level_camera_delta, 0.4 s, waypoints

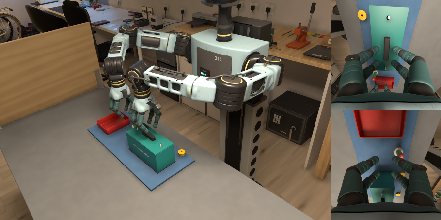R -235 625 994, 1 100 -1, 77 0 64, 26, tips 19 -21 131, 19 21 131, -19 21 131, -19 -21 131. L -117 591 833, 1 100 1, -74 1 -67, 26, tips 19 21 131, 19 -21 131, -19 -22 131, -19 21 131. Base. Camera 753, -4 53 84, 100 8 0

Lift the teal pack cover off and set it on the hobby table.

R501500499500500501499t500500500i500500500m500500500r500500500 L497501500499505501499t500500500i500500500m500500500r500500500
